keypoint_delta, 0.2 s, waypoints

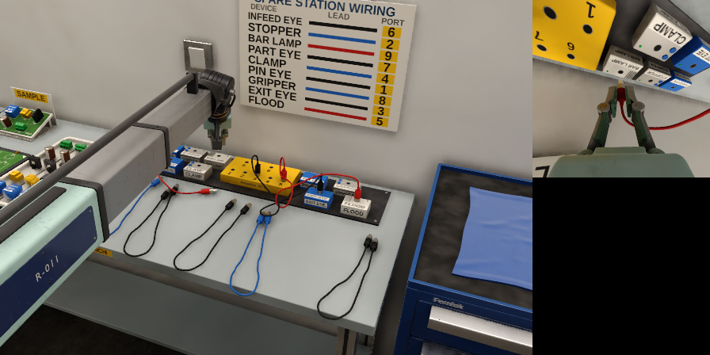R -123 663 1296, -5 86 50, -100 0 -10, 13. Base. Camera 753, 1 52 86, 100 -1 0

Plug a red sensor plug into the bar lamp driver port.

R500508500488499500514499502
